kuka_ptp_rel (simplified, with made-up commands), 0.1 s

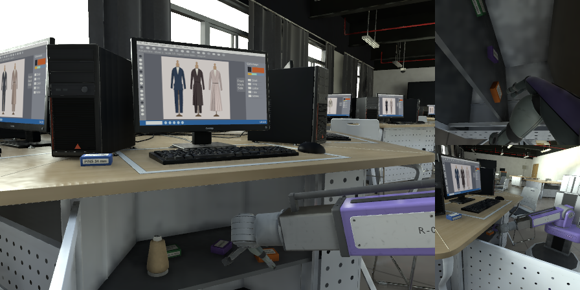R joints 38 76 95 -64 -76 54, 393 -499 82, -61 -24 -75, 11 -97 22, 86, tips 15 -3 122, 24 98 121, 6 98 123, -9 31 78, -19 32 71. Torso joints 254. Camera 665 366 498, -15 -98 -11, -99 15 1

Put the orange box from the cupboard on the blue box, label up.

PTP_REL {A1 1.59, A2 -0.42, A3 17.5, A4 -1.28, A5 0.25, A6 -0.03}
GRIP(85.4)
